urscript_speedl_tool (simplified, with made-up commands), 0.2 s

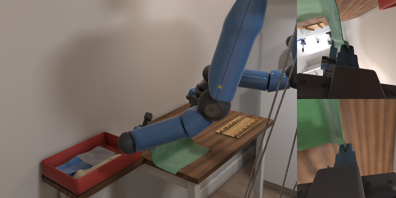R 150 573 1388, -38 90 22, -65 -43 63, 2. L -3 578 1237, 40 29 87, -76 -43 49, 2. Base. Camera 702, -2 33 94, 100 5 0

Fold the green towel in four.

right: speedl(in_tool([0.006, -0.078, -0.010, -0.19, 0.00, -0.03]), a=5)
right: rq_move(255)
left: speedl(in_tool([-0.002, -0.073, -0.021, -0.10, 0.01, 0.18]), a=5)
left: rq_move(255)
set_base([0.000, 0.000, 0.00])
